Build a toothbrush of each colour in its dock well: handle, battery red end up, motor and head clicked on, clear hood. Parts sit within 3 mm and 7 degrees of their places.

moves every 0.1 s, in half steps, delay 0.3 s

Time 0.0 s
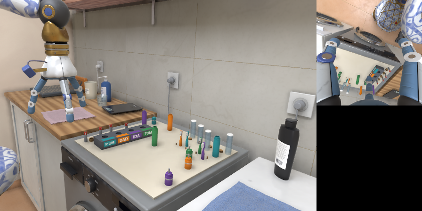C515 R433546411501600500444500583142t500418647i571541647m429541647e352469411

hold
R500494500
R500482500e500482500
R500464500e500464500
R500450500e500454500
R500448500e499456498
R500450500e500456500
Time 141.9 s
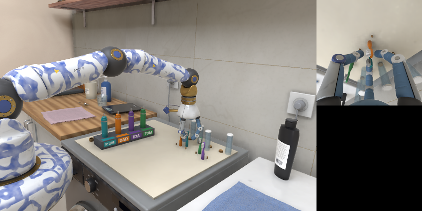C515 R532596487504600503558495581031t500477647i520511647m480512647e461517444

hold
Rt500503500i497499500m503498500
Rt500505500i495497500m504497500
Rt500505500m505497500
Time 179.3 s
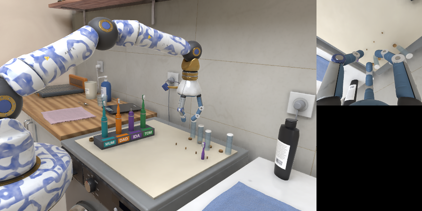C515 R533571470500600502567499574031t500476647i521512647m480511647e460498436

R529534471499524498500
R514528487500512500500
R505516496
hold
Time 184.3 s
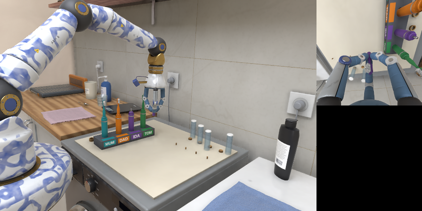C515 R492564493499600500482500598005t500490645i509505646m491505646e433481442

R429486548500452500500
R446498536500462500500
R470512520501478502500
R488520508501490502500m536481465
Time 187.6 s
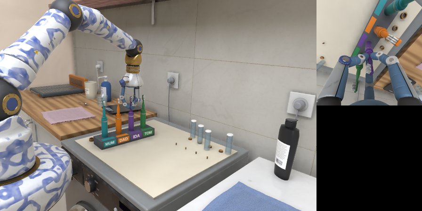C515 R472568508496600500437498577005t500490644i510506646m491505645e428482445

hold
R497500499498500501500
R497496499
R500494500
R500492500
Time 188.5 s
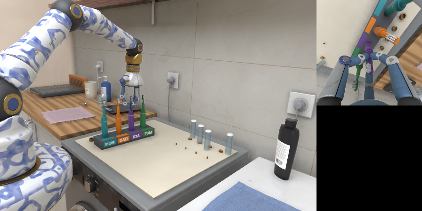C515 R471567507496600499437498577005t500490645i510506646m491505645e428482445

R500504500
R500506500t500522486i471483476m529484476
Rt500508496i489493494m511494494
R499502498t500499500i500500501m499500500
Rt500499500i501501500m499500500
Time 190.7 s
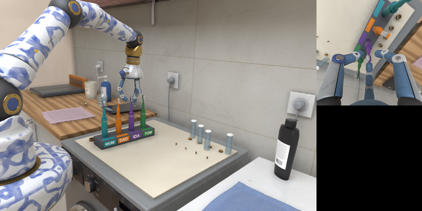C515 R471556507496600499437498577031t500477647i521512646m480512646e428479442

R597506504507486481500
R601520504509486481500
R600528503508486479500
R600534503508486479500
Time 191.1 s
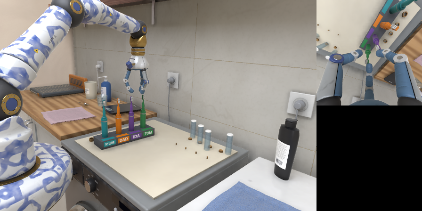C515 R484550508504600502432502574041t500471647i525514646m476514646e433482443

R601536504508486479500e531532510
R601538504508488479500
R598542503508488479500
R598544503510488478500
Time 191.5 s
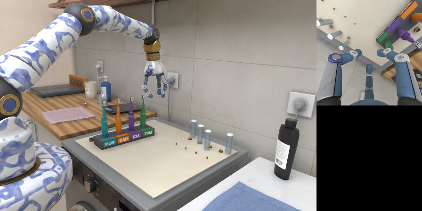C515 R508557509519598509425509566043t500470647i525515646m475515646e441488444

R594546503510488478500
R589548503509488481500
R576546503506488484500
R561540503505492487500
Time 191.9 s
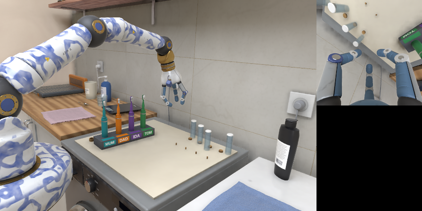C515 R526564510531594515422516560043t500470647i525515646m475515646e449497445

R537534503505496491500
R518528501504498494500
R504516500
hold
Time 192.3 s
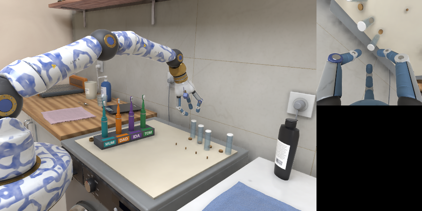C515 R541573510539590520420522556043t500470647i525515646m475515646e456506444

hold
R500500500
R500502500
R502516504
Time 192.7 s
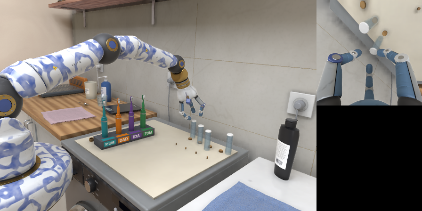C515 R542576510540589521420523555043t500470647i526515646m475515646e456506445

R502530508
R502540505
R501542502
R499536498
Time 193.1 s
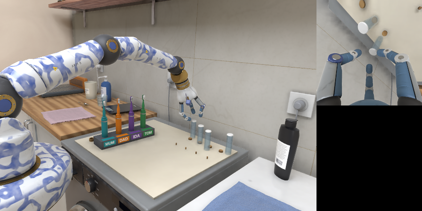C515 R542579511540589521420523555043t500470647i525515646m475515646e457509445

R500526500
R498514501
hold
hold
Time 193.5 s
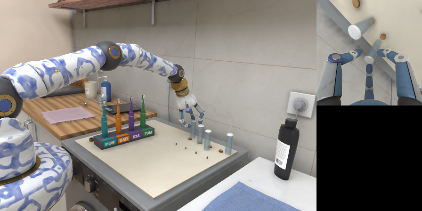C515 R542586512540589521420523555043t500470647i526515646m475515646e458512446

Rt500503500i498499500m502499500
Rt500505500i496498500m504498500
Rt500505500
Rt500505500i497498500m504498500
Rt500505500i497498500m504498500
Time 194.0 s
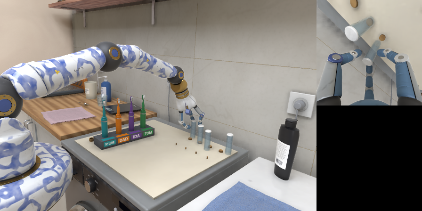C515 R542587512540589522420523555041t500472647i525514646m476514646e458512446

Rt500505500i497498500m504498500
Rt500505500i497498500m504498500
Rt500505500i496498500m504498500
Rt500503500i499499500m504497500
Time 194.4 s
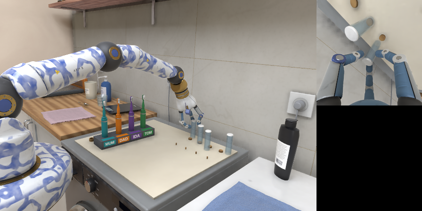C515 R542587512540589522420523555030t500478647i521512646m480512646e458512446

Rm501499499
Rt500513493i484490491m516491491
Rt500525485i470482479m529483479
Rt500526484i469482478m530482478
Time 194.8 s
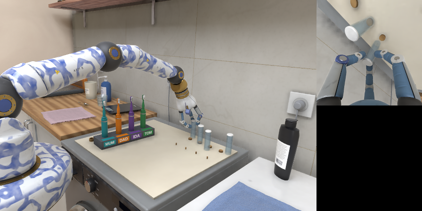C515 R542587512540589522420523555025t500481647i520511647m483510647e458512446

Rt500522488i473484482m526484482
Rt500521488
Ri473485482
hold
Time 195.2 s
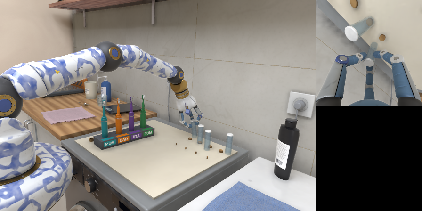C515 R542587512540589521420523555019t500485645i517510645m485509645e458512446

R500496500
R499482498
R495466498
R473454493499500503500
R450448488
R427440480497500503500t500522487i471484480m527483480
R412436476496500506500t500525485i468482476m530481476e431404488
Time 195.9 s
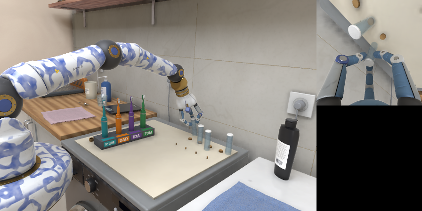C515 R541583511540589522420523555019t500485645i517510645m485509645e456507445

R405434475496500506500t500527482i465481472m533480472e426410483
R402436474496500506500t500529481i464480470m535479470e429418475
R402438472494500507500m535480470e433426469
R402440472495500509500e433432465
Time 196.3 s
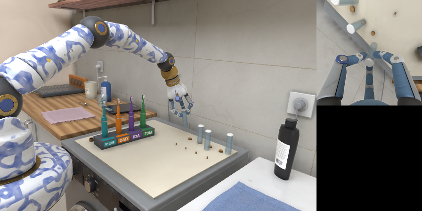C515 R526570507537590521419521555019t500485645i517510645m485509645e442487443

R402440474495500509500
R401442475494500507500
R401442475494500507500
R400444473496500506500
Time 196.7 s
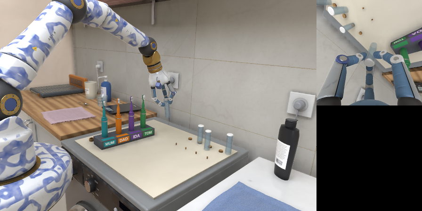C515 R505558502533592519418518555018t500485645i517510645m485509645e428472435

R400446473496500506500
R400448473494500507500
R398450474494500507500
R398452474495500509500
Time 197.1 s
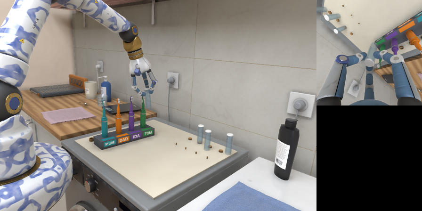C515 R484546496530594518417516554018t500485645i517510645m485509645e416461424

R398458474
R401468475496500506500
R415486477496500506500
R437502483496502506500
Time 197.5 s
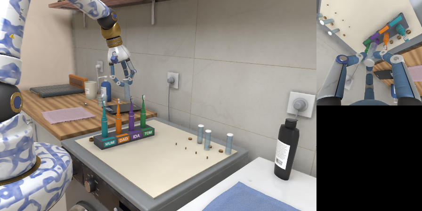C515 R463537491525596515417513554018t500485645i517510645m485509645e409455410

R465518492
R486524498t500523486i469482476m530483477
R496518500t500519489i473485481m526485482
hold
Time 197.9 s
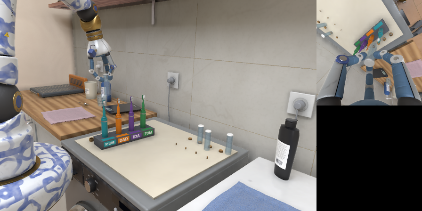C515 R447535487522597514417511554018t500485645i517510645m485509645e407453404

hold
hold
R502506499498500501500
R502512499497500503500
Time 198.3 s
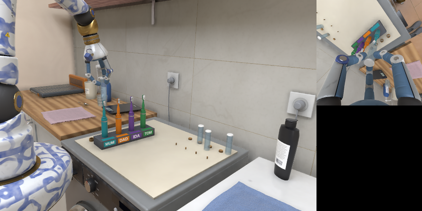C515 R446538486522597513417511554019t500485645i517510645m485509645e407453405

R502518499
R502522499
R499532498
R497544499
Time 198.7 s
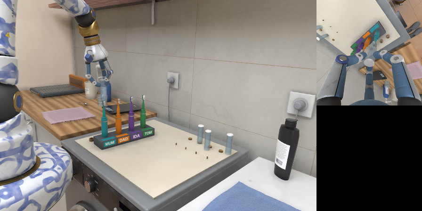C515 R446541486520597512416511554019t500485645i517510645m485509645e407453406

R498552501
R500554500e492508526
R500544500
R500534500t500519490i472485481m527486482
